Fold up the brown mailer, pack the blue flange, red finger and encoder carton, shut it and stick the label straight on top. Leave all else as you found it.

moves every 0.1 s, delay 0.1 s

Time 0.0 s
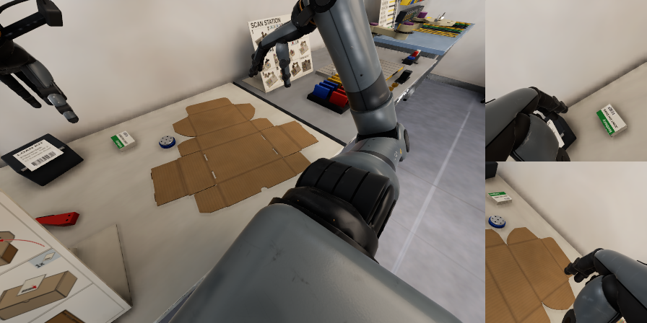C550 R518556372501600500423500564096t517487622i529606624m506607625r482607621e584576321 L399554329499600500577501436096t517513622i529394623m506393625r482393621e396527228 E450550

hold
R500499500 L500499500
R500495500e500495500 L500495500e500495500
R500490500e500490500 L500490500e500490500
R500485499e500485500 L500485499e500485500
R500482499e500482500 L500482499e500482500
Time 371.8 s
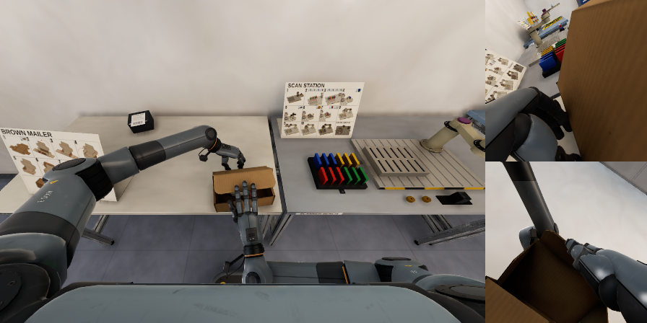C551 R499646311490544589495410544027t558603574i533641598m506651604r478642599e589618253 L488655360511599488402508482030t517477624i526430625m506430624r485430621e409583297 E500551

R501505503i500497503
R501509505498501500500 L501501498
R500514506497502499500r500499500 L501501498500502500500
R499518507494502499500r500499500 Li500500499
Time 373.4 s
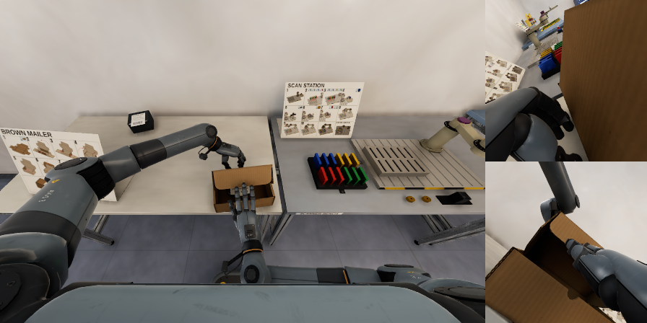C551 R499657309493568573494426567029t558603574i533643596m506653601r478644597e589619249 L489654361511599488402509485030t517477624i526429625m506430624r485430621e409583298 E500551

R500497496 L500476496i500501500e489484500
Rm500498503 L501480487
Rm500499502 L503483481
L503485479
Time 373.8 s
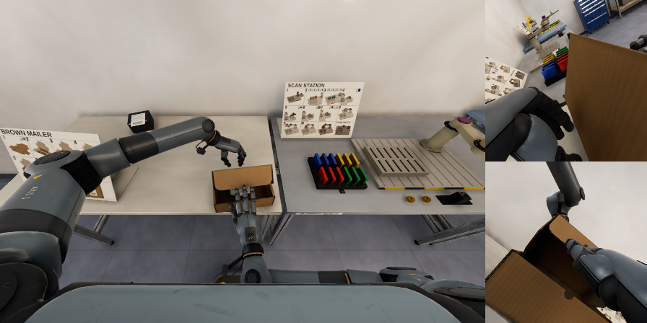C551 R499656308493568573494426567027t558603574i533643597m506651604r478644597e590619248 L489644358510599488402509485030t517477624i526430625m506430624r485430621e405577297 E500551

Rm500501499 L503487479
R500502501497500499500 L502489480
R499506503492500499500m500499500 L502497484
R499509503489500499500m500499500 L502502489
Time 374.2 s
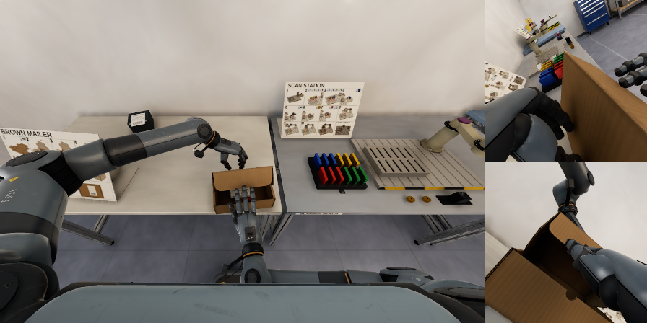C551 R499657308494570571494428569028t558603574i533643597m506652603r478644597e590619248 L490638350511599489402509484030t517477624i526430625m506430624r485430621e399574294 E500551

R499506502492500499500 L501503494
L501502497499501500500i500500499
Rm500501498
Rm500501497
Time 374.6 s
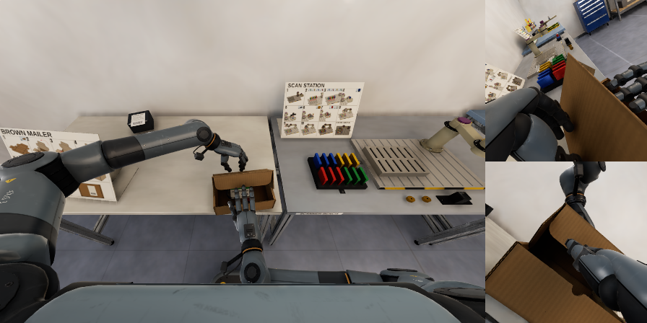C551 R499659308495575565493434575027t558603574i533643597m506650605r478644597e589619247 L490639348511599488402509484030t517477624i526430624m506430624r485430621e398574293 E500551

R500501500m500502497 Li500499500
R500502497498500500500m500502496 L501502496
R501504494497500500500m500503495 L501504493i500499501
R501506489495501500500m500504494 L502505489
R500507486494501500500m500505492 L502507486499502500500
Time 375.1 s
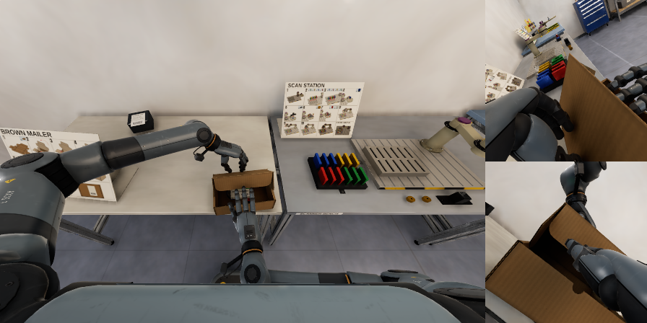C551 R499660306495577564494436577027t558603574i533643597m506651605r478644597e590620245 L491639346511599488402509485030t517477624i526430624m506430624r485430621e397574292 E500551

R500509485493501499500m500505491 L502509486
R501510486492500499500m500505490 L501511488
R501508486493500499500m500506489 L501513490
R502505486494500499500m500505490e503499495 L501514491
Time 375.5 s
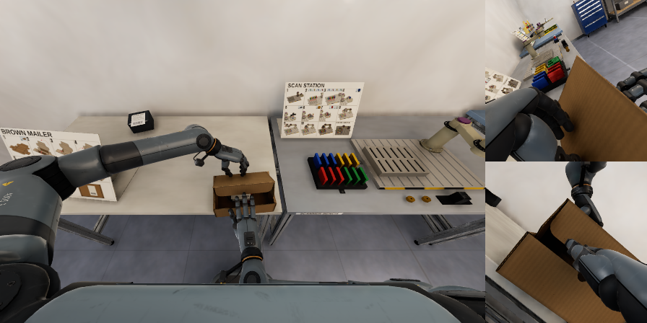C551 R500664300496582556494443582029t558603574i533643597m506654599r478644597e590620242 L491641342511599488401509486029t516476623i526430625m506430624r485430621e396575292 E500551

R503497485m500502497e504498496 L501514493
R504491485498500500500 L501515493t503501500
R506487488498500500500m500500501 L501515492t504501501
R509484492497500500500m500500501 L501515489i500501500
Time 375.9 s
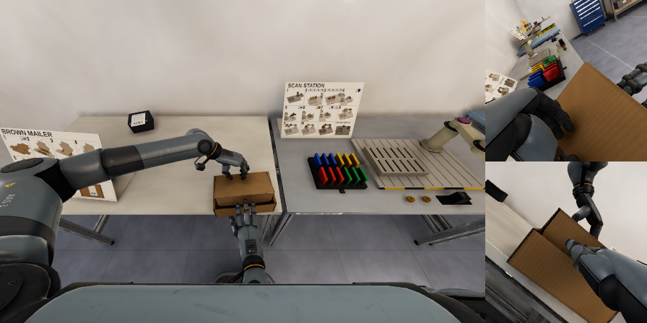C551 R501664293496585552494448585030t558603574i533643597m506656594r478644597e591619239 L492644340510599488401508486029t514476623i526429625m506430624r485430621e396576291 E500551

R510483494496500500500m500499503 L502513487t505501501e498502497
R510484495496500500500m500497506 L501510489
R508487496497501500500 L500509492
R505492497m500497504 L500508494500500500500
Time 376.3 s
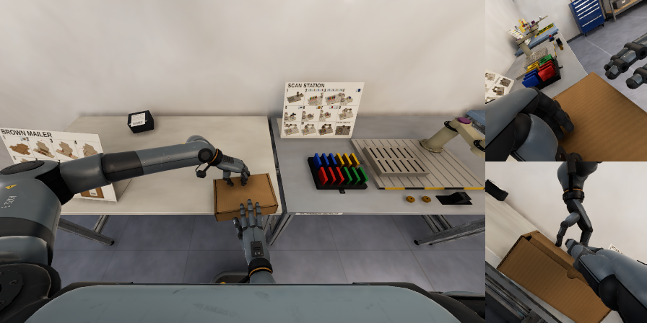C551 R505657289496588547494453588030t558603574i533643597m506655597r478644597e596616237 L492648336510599487401509486029t518476624i526430625m506430624r485430621e395577290 E500551

R502496499499500499500
L500505498
Rm500500501 Lt501502501
hold
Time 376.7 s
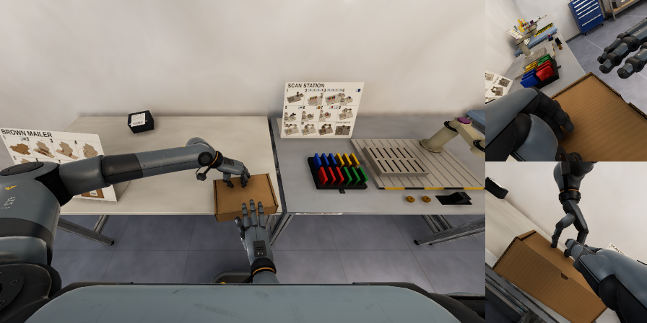C551 R506655289497589545494454589028t558603574i533643597m506653601r478644597e598615236 L492649335510599488401508487028t517476623i526430625m506430624r485430621e395577290 E500551

Lt501503501
Lt501503500
R500501501
hold
R499500501
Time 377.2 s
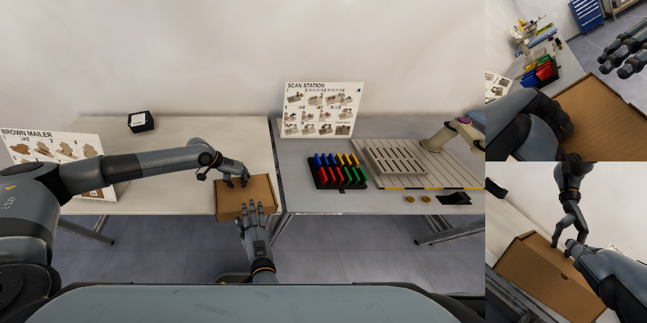C551 R506655289497589546494454589028t558603574i533643597m506653602r478644597e597615236 L492649335510599488401508487029t517476623i526430625m506430624r485430621e395577290 E500551

hold
Lt501503501
hold
L499504500
L499505503499501499500t501504501
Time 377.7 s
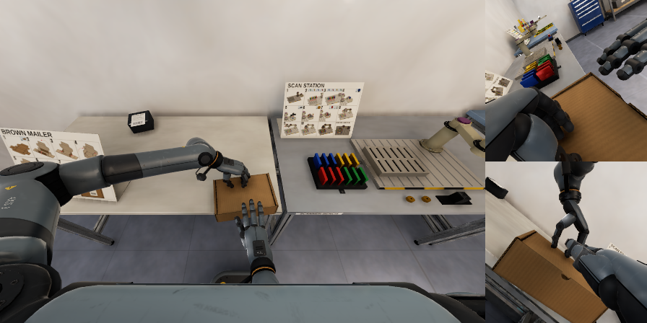C551 R506655289497589546494454589028t558603574i533643597m506653602r478644597e597615236 L492649335510599488401508487029t517476624i526430625m506430624r485430621e395577290 E500551

L498505508499503499500
L496505513500504500500
L495505517500504500500t497504500
L495505519500504500500t495504500
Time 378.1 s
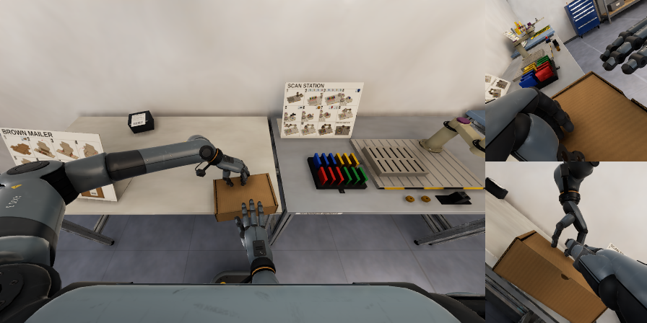C551 R506655289497589546494454589028t558603574i533643597m506653602r478644597e597616237 L492649338510599487401508491029t521476624i526430625m506430624r485430621e397578291 E500551

L494505520500504500500t494504500
L495505519500504499500t493505501
L495505519501505499500t493505501
L495505519501505500500t493505501
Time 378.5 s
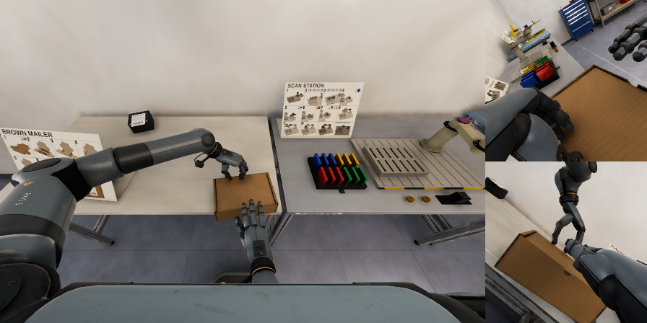C551 R506655289497589546494454589028t558603574i533643597m506653602r478644597e597615237 L490648345509599486400509496028t519475623i526430625m506430624r485430621e401579294 E500551

L495506516500504500500t494505500
L496505511t494505500
L497505506
L498504503500501500500
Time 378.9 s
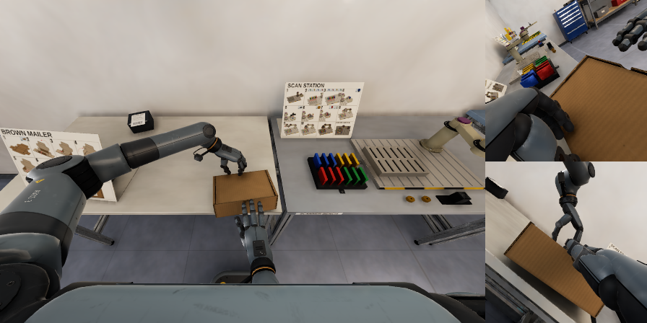C551 R506655289497589546494454589028t558603574i533643597m506653602r478644597e597615236 L488649350508599486400508501030t514477623i526430625m506430624r485430621e405580296 E500551

R500500500 Lt502500500
Lt504497500
Lt504497500i500499500m500499501
R503499501500499500500 L501499497t502501500i500496500m500496501r500497500
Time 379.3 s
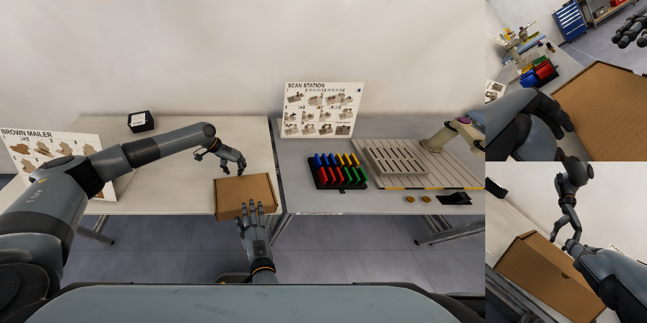C551 R506655289497589546494454589028t558603574i533643597m506653602r478644597e597615236 L488650351508599486400508502031t515478624i526431625m506430624r485430621e405580296 E500551

R508497502501498500500 L502497492500498500500m500497500
R515495504501497500500 L503493485500496500500i500498500e486491494
R523494506501495500500 L506489477500494500500
R528492507501494501500e533466509 L507487473501493500500
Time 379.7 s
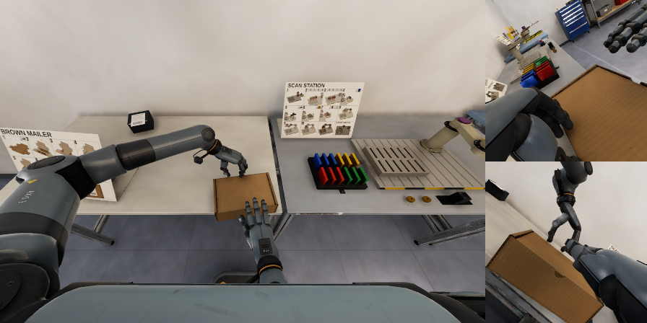C551 R511653290495589546490454588028t558603574i533643597m506653602r478644597e602612237 L489647346508599486400508498036t516480624i526427625m506427624r485427621e403578295 E500551

R529491507500494501500e532460509 L507488471500493500500
R529491508500493500500e530457506 L502488472500494500500
R529492508501493500500e527455504 L496487474500495500500
R529491508501494500500 L485488476501496501500
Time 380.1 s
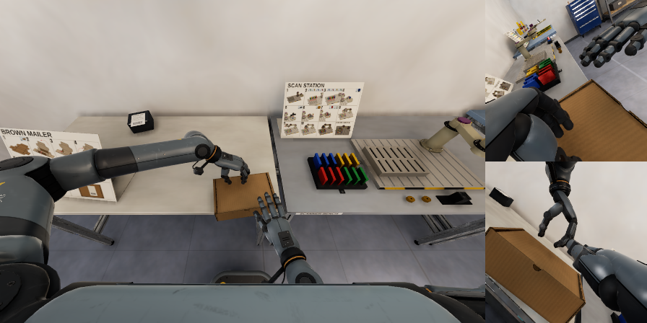C551 R523649294490588546482453586028t558603574i533643597m506653602r478644597e616595240 L491642334510599488401508488036t516480624i526427625m506427624r485427621e394573290 E500551

R529491508501494500500 L473487479502498502500
R529491508501494500500 L463488481502499503500
R528492508501494500500 L457488483503500503500
R524493507501494500500 L461490487502500503500
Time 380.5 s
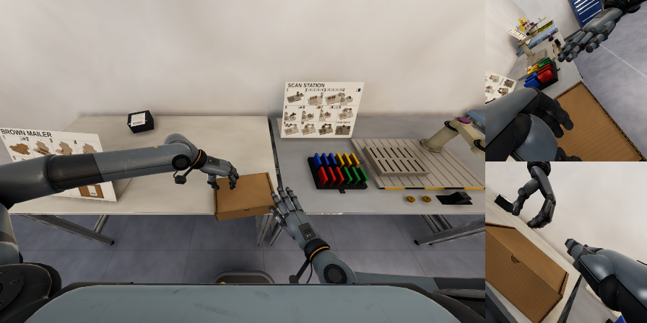C551 R536645297486587546474451583028t558603574i533643597m506653602r478644597e624574241 L478636325507599492401505484036t516480624i526427625m506427624r485427621e383565280 E500551

R517495505500496500500 L471493491501500503500
R510497503500498500500 L484497495
L494499499500501501500
hold
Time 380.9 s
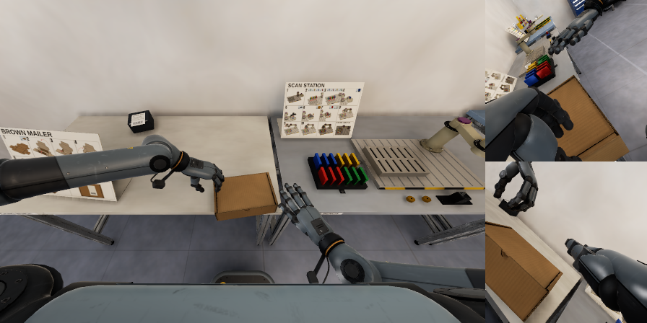C551 R542643299483587546469451582028t558603574i533643597m506653602r478644597e626560240 L468633322504600494401503485036t516480624i526427625m506427624r485427621e377558270 E500551

hold
R499501499
R495505494500501500500
R489511488499502500500
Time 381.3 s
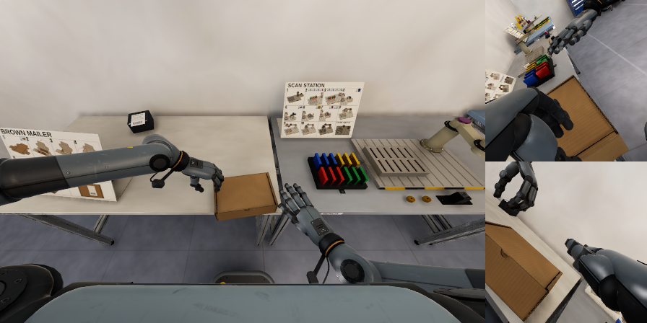C551 R541643298483587546470451582028t558603574i533643597m506653602r478644597e626560240 L468633322503600494401503485036t516480624i526427625m506427624r485427621e377558270 E500551

R481519480498503499500
R474525473497505499500
R469527470497506499500e484557493
R468527472497505499500
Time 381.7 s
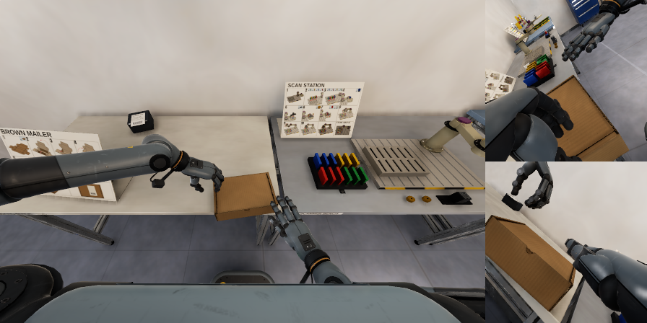C551 R532652289486589544474454585028t558603574i533643597m506653602r478644597e624576238 L467633322503600494401502485036t516480624i526427625m506427624r485427621e377558270 E500551

R467524479496505499500
R467522486496505499500
R466520492496505499500
R465518497496505499500e466540496
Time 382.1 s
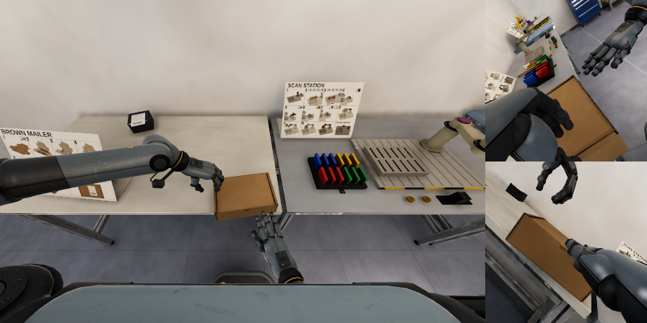C551 R518663281491591540480459589028t558603574i533643597m506653602r478644597e613599234 L468633322503600494401502485036t516480624i526427625m506427624r485427621e377558270 E500551

R465516499496506500500e464536498
R466516500496506500500e463532497
R469514502496505499500e466526498
R474512505497503499500
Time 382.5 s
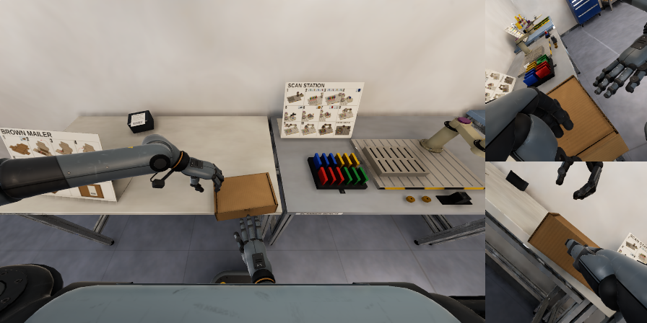C551 R503671280495593535488464593028t558603574i533643597m506653602r478644597e598615232 L468633322503600494401502485036t516480624i526427625m506427624r485427621e377558270 E500551

R482508508498502500500
R489505512499502500500
R496502515
R499501516
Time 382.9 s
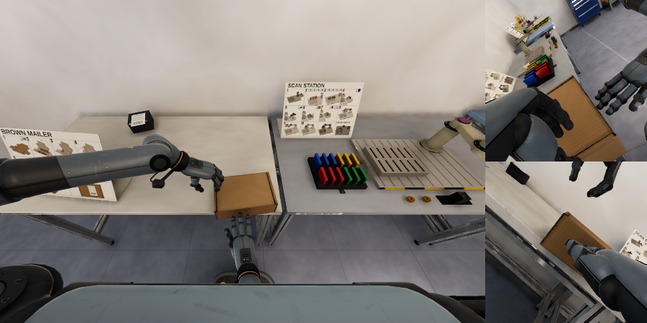C551 R496674284497594533491467594028t558603574i533643597m506653602r478644597e587622233 L468634322503600494401502485036t516480624i526427625m506427624r485427621e377558270 E500551

R500500517
R500500518
R500500517
R500500516
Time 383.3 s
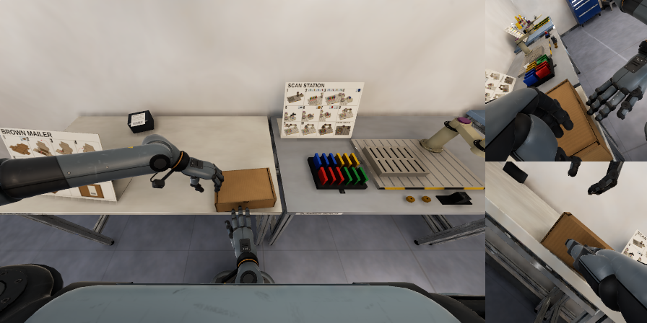C551 R496674292497594533491467594028t558603574i533643597m506653602r478644597e586622236 L468634322503600494401502485036t516480624i526427625m506427624r485427621e377558270 E500551

R500500513
R501499508m500500499
R501497500e502499504
R501494493
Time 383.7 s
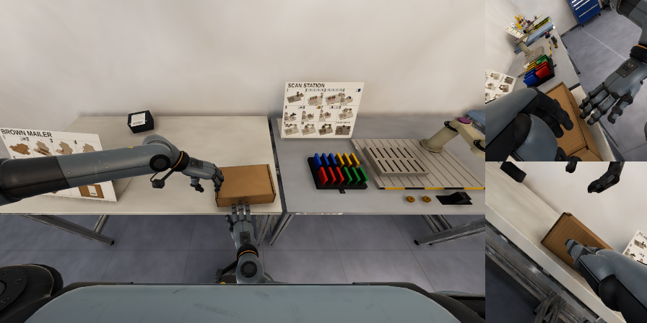C551 R497674296497594533491467594028t558603574i533643597m506652602r478644597e586622238 L468634322503600494401503485036t516480624i526427625m506427624r485427621e377558270 E500551

R502489486
R504483481
R510476484m500500501
R517471489
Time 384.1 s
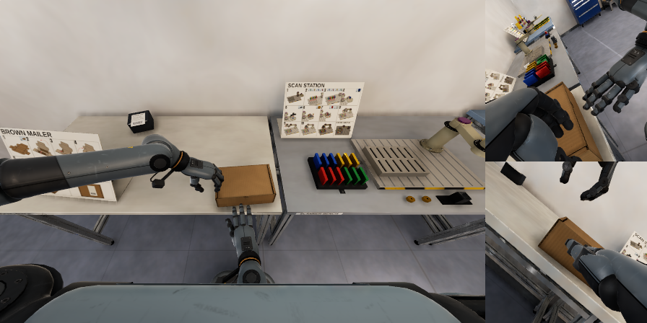C551 R498668290497594533491467594028t558603574i533643597m506653601r478644597e588621236 L468633322503600494401503485036t516480624i526427625m506427624r485427621e377558270 E500551

R522469493
R523469495e524483497
R518476496
R512484498
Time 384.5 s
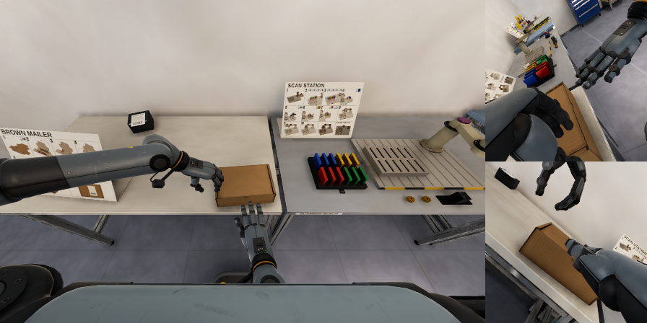C551 R507655287497594533491467594028t558603574i533643597m506653602r478644597e598615233 L467634322503600494401503485036t516480624i526427625m506427624r485427621e377558270 E500551

hold
R501498500
hold
hold
Rt503498501i500498501
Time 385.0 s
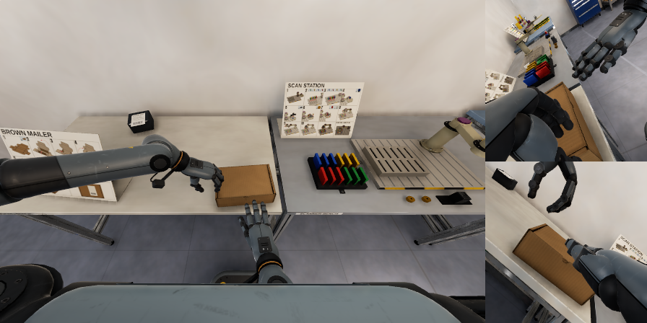C551 R509652286497594533491467594028t558603574i533643597m506653602r478644597e601613232 L468634322503600494401503485036t516480624i526427625m506427624r485427621e377558270 E500551

Rt517484510i499491510m500494506r501492508
Rt521456528i498481517m500483514r505453523
Rt502428542i497474520m500467519r508411505
Rt461412540i497475516m500465516r507412465
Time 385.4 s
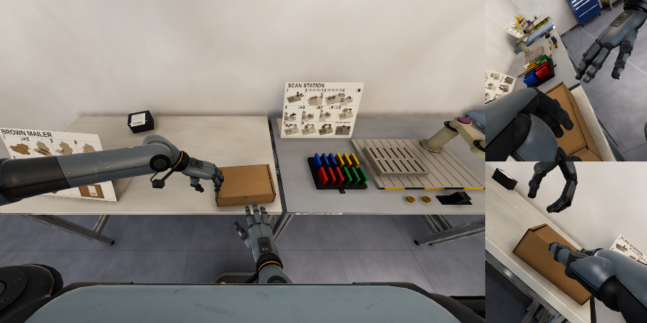C551 R509652286497594533491467594042t578576592i532628611m506640613r481612617e601613232 L468634322503600494401502485036t516480624i526427625m506427624r485427621e377558270 E500551

Rt440425521i498483508r504449449
Rt453459506m500487503r501486465
Rt477480496
Rt492492498m500497500r500500496
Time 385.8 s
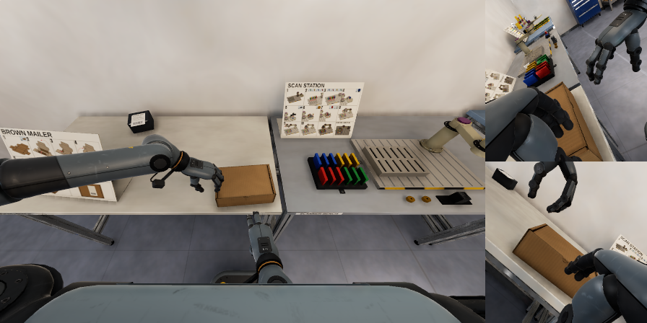C551 R509652286497594533491467594096t522493624i529606623m506609625r487540569e601613232 L468634322503600494401502485036t516480624i526427625m506427624r485427621e377558270 E500551

hold
hold
hold
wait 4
R506498508501501501500t499511502i499490502m500495500 L500500501500498500500
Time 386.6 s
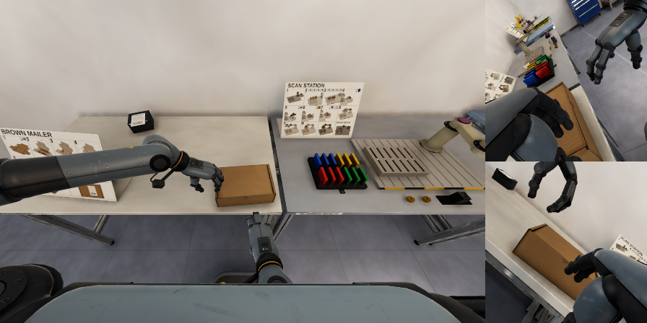C551 R509652286497594533491467594096t517487622i529606623m506607625r487540567e601613232 L468634322503600494401502485036t516480624i526427625m506427624r485427621e377558270 E500551

R512496518503503501500t499517502i498484502m500490500 L500500502500495500500
R520494530505505501500t500517501i498484501m500488500 L500501503500491500500
R527493540506506501500t500513500i499488500m500488500e515486514 L499501504501488501500
R531492546507506502500t500512500i499489500m500488500e516484516 L499501504501487501500
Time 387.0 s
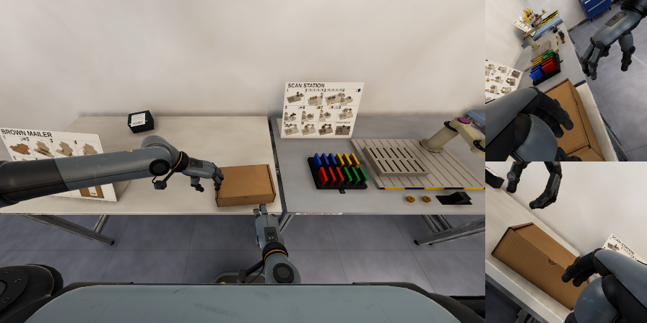C551 R516650297498592538497462592072t517504624i527589625m506596625r487540567e604610234 L467634323504600494403502475036t516480624i526427625m506427624r485427621e377558269 E500551

R532491547508507502500t500511500i499488500m500488500e514484514 L499501505501487501500
R531491547508507502500t500508500i499489500m500488500e511486512 L499501505501487501500
R531491547508507502500i500495500m500488500e509487512 L499500505501487501500
R531491547508507501500t500502500i500497500m500495500e507489512 L499501504500486501500
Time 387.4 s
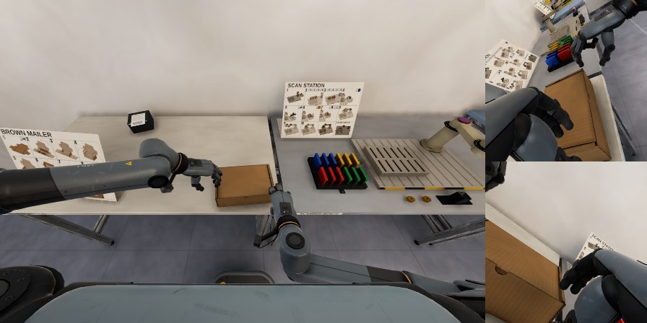C551 R529646318499587548507452587045t517516624i526575625m506580625r487540567e610603240 L467634325503600496410501457036t516480624i526427625m506427624r485427621e376558267 E500551

R531491547508507501500t500502500m500495500e505491512 L500501505501486501500
R531491547508507502500t500503500m500497500e503493512 L500501505501487501500
R531492547508508502500i500497500e502495513 L499501505501487501500
R531491547508507502500t500509499i500495499m500495499r500500498e500496514 L499501505501487500500
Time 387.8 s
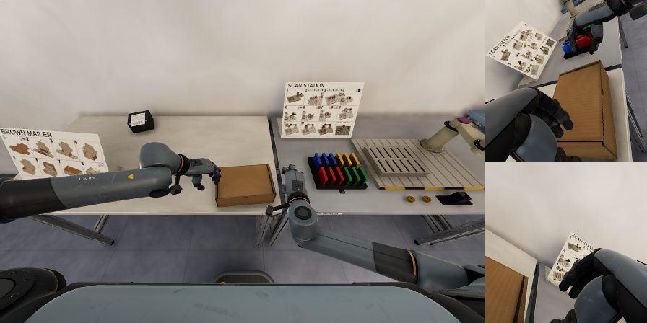C551 R543642339503581558517442580038t517519624i526573625m506574625r487540567e613599246 L467634327502600498421500439036t516480624i526427625m506427624r485427621e375561265 E500551

R531491547508507501500t500501500i500499500m500499500r500499500e498498514 L499501505501486500500
R531492546508507501500i500502500r500500501e496500515 L499501505500486501500
R530492546508507502500m500502500r500500501e494502516 L499501505500487501500
R530492546507507502500m500501500e493502518 L500501505501487501500
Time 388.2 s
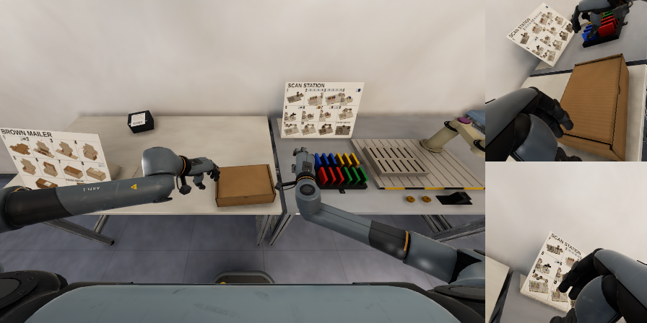C551 R557638360508574567527434570034t517521623i526572625m506572625r487540567e612598252 L466635330502600499435500424036t516480624i526427625m506427624r485427621e375565264 E500551

R529492544507507502500e492502519 L499502504501488501500
R522493534506505501500 L500501503501491501500
R514496522504503500500 L500500502500494501500
R506498510502502500500 L500500501500497500500
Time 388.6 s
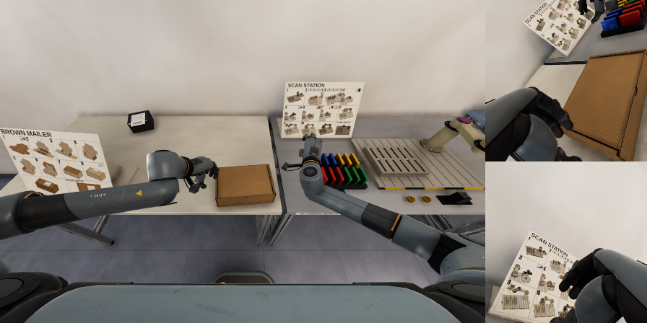C551 R568634377512567573534428561036t517521624i526573625m506573624r487540567e609598259 L466635331500600500448500415036t516480624i526427625m506427624r485427621e376570264 E500551

R502499502
hold
hold
R500500500
hold
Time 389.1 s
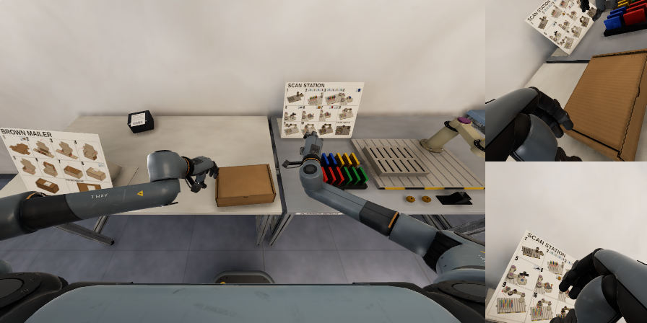C551 R569634379513567573535428559036t517521624i526573625m506573624r487540567e608599261 L466635332501600500450500414036t516480624i526427625m506427624r485427621e376571265 E500551

B500500502
B500500510
B500500521
R498500500 B500500533
L498500500 B500500542
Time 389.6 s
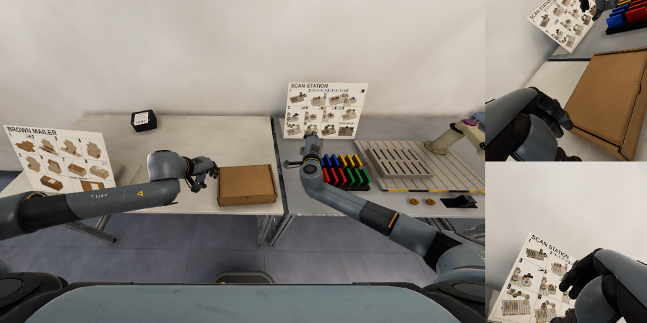C551 R569634379513567573535428559036t517521624i526573625m506573624r487540567e607599261 L466635332500600500449500414036t516480624i526427625m506427624r485427621e376571265 E500551

L498500500500499500500 B500500551
R499499500 B500500558
L500499499 B500500565
B500500571
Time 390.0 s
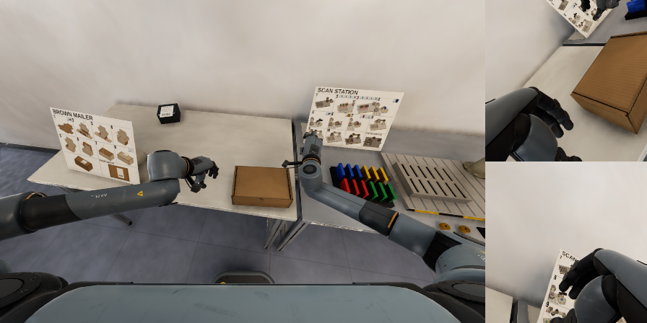C551 R569634379513567573535428559036t517521624i526573625m506573624r487540567e608599261 L466635332500600500450500413036t516480624i526427625m506427624r485427621e376571264 E500551

R499500500500499500500 B500500575
B500500578
R499500500500500500500 B500500580
B500500581
